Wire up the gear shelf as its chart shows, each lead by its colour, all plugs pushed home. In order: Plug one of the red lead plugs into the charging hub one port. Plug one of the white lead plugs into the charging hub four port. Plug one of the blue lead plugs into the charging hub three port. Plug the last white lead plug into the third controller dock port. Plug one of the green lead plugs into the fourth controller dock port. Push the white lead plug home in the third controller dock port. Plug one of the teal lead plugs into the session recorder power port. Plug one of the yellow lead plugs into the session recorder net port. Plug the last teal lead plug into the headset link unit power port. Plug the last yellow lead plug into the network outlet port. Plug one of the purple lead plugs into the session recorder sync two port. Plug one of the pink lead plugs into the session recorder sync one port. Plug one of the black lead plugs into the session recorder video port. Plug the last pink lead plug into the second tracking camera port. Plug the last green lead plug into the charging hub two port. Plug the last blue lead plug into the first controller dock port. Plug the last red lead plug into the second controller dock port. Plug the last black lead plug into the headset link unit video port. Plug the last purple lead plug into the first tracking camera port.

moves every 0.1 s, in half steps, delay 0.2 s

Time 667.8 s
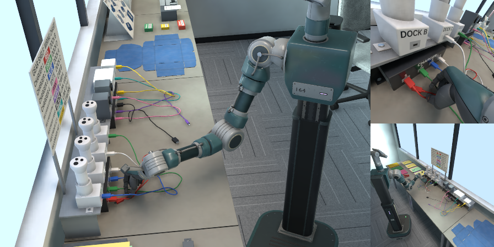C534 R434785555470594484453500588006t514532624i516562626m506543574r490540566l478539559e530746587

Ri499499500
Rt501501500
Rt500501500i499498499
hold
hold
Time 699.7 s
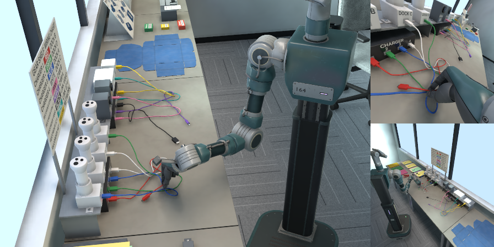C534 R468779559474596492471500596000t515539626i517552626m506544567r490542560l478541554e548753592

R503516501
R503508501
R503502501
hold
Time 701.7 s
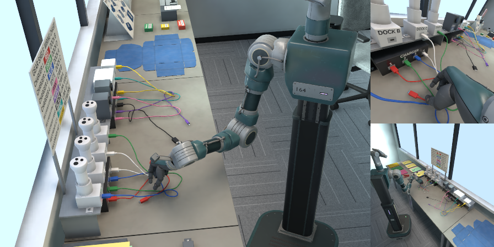C534 R457776556465592482453500588012t515528624i515566625m506544574r490541565l479539559e543752599

R500500500
hold
hold
R499510491500508500500t500501500
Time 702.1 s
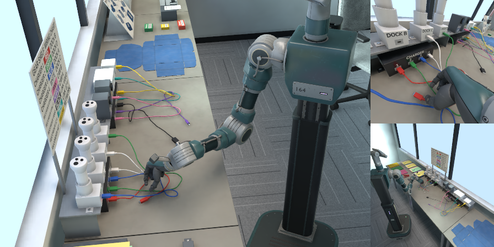C534 R454777555464591479449499586012t515528624i515566625m506544574r490540566l478539560e541751602

R495520482500514500500t500505499i500496499m500500499l501500499
R493524476498516501500t500501500i500499500m499500500l501500500
R493524478498516501500
R491528487500510500500m500500501
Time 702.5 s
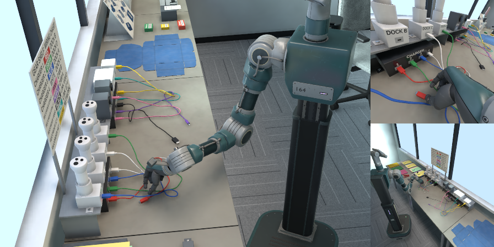C534 R453780552462591481455500589009t515530624i515564625m506544574r490540566l479539559e540751598

R492528496500504500500
R497524499
R500516500
R502508499
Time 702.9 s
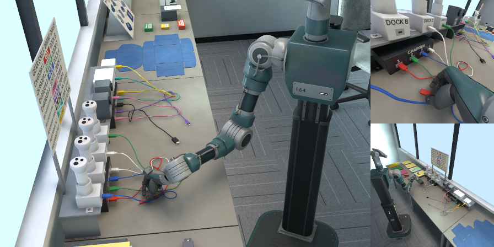C534 R451786549461591483461500592010t515529624i515565625m506544575r490540566l479539560e539750592

Rt500499500
hold
hold
R500502500t500504500i500496500
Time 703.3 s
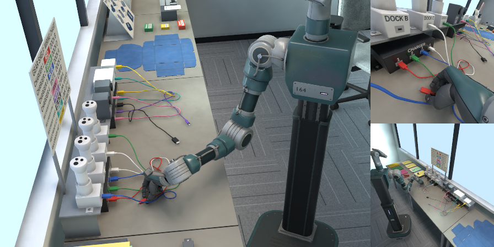C534 R451787549461590483460500592010t515530624i515565625m506544575r490540566l479539560e539750592

R498500497
Ri500496500
R502502499t499504500i500495500
hold
R503504501t499500500i500499500
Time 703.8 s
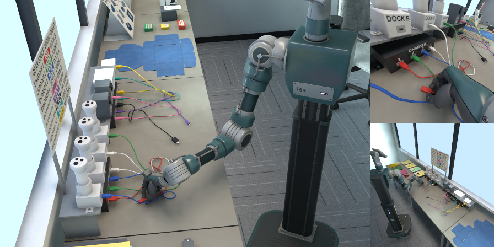C534 R450787548461591483460500592005t515533624i516561625m506544575r490540566l479539560e539750591

Rt500508498i501491497m500500498r500500499l500501499
Rt501515495i503484494m500500497r500500497l500500497
Rt502520493i504480492l501500497
Rm500500497r500500497l501500497
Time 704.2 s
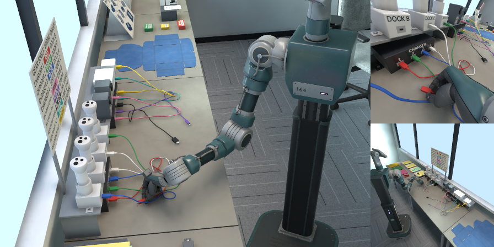C534 R450787548461590483460500592003t515534624i516560626m506544574r490540566l479539559e539750591

Rm500500497r500500497l501501497
Rm500500497
Rm500500497r500500497l500500498
Rm500500497r500501497l500500498
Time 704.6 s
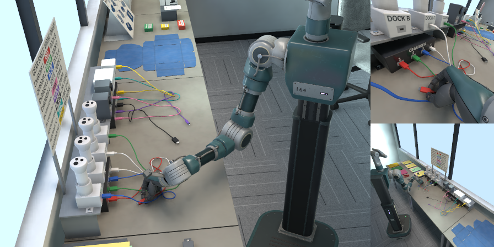C534 R450787548461590483460500592001t516535624i519558625m506544570r490540562l479539556e539750591

hold
R501500502m500500497r500501498l500501498
R503496501
R503488501m500500497r499501498
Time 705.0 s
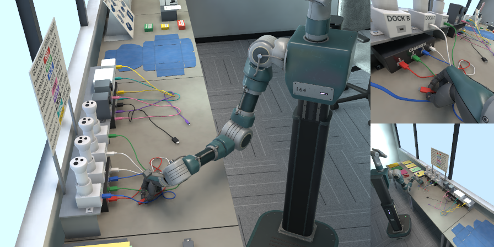C534 R450787548461590483460500592001t516535624i519558625m506544567r490541558l479540553e539750591

R503478501t501515495i499485494m500501498l500501499
R503468501t501509498i498491497m500501498
R503462501t501508498r500502499l500501499e491498504
R503462501e489498505
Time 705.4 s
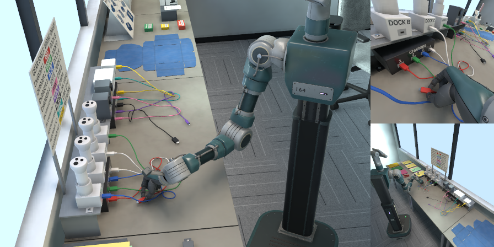C534 R450784548461591483460500592002t514535624i516558625m506545563r490542556l478541551e538750591

R501470502
R501482502
R503492501
hold
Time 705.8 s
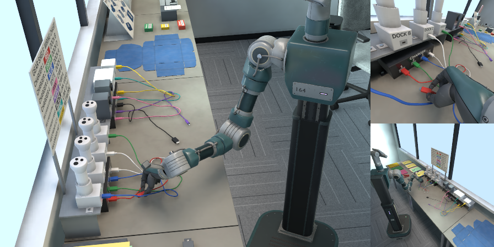C534 R450777548461591483460500592003t514534624i516559625m506545563r490543556l478542551e537750591

R503498501
hold
R499476503499504503500
R493444504499510503500
R482434505499518506500
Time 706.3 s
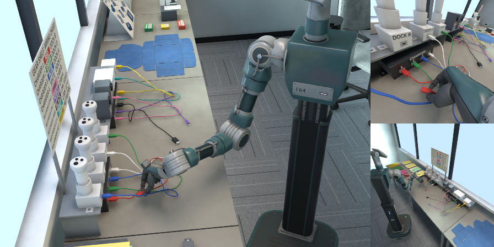C534 R450777548461591483461500592003t514534624i516559625m506545563r490543556l478542551e537750591

R471444507497528507500
R466452511497534509500
R465452512498536511500e473474446
R467456512499532510500e476474446
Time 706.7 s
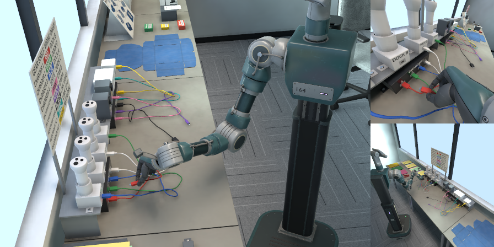C534 R445764550455588489476500597003t514534624i516559625m506545563r490543556l478542551e532747585

R469462508500526507500e477472451
R463474506501518504500e479472454
R461488502501510504500e477472465
R468498499e479480483
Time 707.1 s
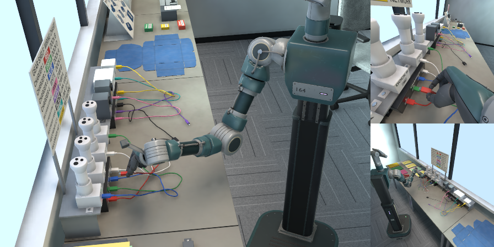C534 R437756552448585499498500600003t514534624i516559625m506545563r490543556l478542551e527742575

R483498499
R496498501
R501498502
hold
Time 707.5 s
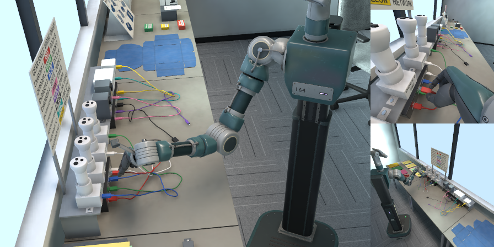C534 R430755552447585501500499600003t514534624i516559625m506545563r490543556l478542551e523738570

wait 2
R491500497501514504500
R479504490500526507500
R481504489500522507500
R489500495501510504500
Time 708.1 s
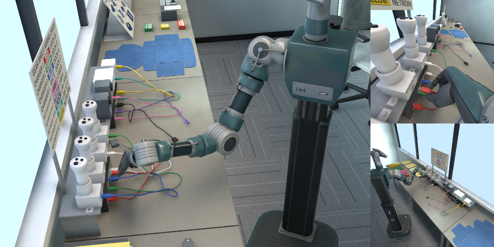C534 R429755552446584503504499600003t514534624i516559625m506545563r490543556l478542551e522736569

hold
R501496502
hold
hold
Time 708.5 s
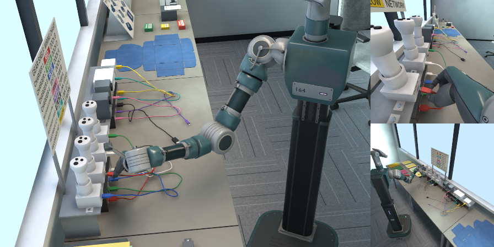C534 R426756551444582509514499599003t514534624i516559625m506545563r490543556l478542551e519732565

R499498503500504500500
R497496502
R496496501498502501500
R494496502
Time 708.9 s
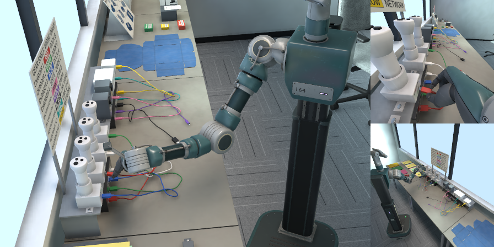C534 R425756551444582510516499599003t514534624i516559625m506545563r490543556l478542551e518731564

R494498502
R494498502t503511497i502489496
Rt504513496i502487495
R497498502t504514496i502485495
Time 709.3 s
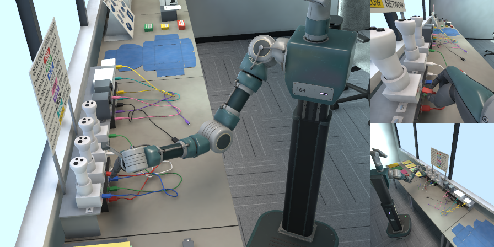C534 R424756551444582509516500599002t513535624i516559626m506545563r490543556l478542551e517730564

R498498501t505516495i503483494
Rt505518494i503482493
Ri503480492
hold
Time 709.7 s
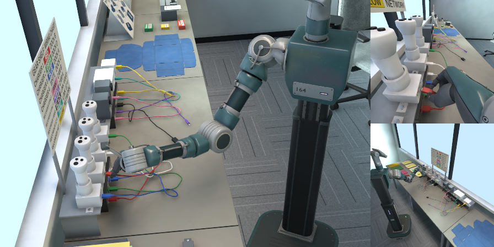C534 R424756551444582509516500599001t513536624i516559626m506545563r490543556l478542551e517730564

R498498501500500500500
R501498502
R501496502501500497500
R501496502501498494500
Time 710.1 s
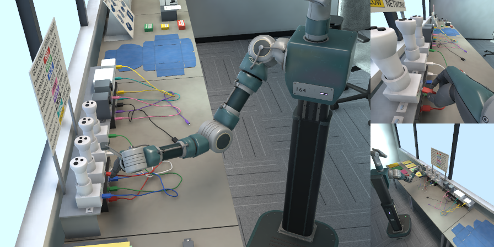C534 R424756551444582509516500599001t513536624i516559626m506545563r490543556l478542551e517730564

R501494502500496493500
R501494502498494494500
R500496500499496496500
R502498499
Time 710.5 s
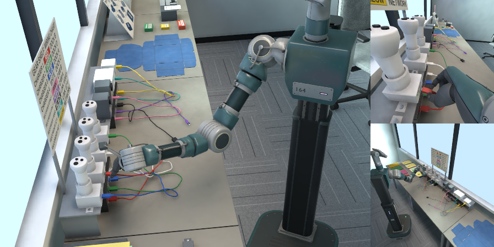C534 R424755551447585509514499599001t513535624i516559625m506545563r490543556l478542551e516729564

hold
hold
R503498501500498500500
hold
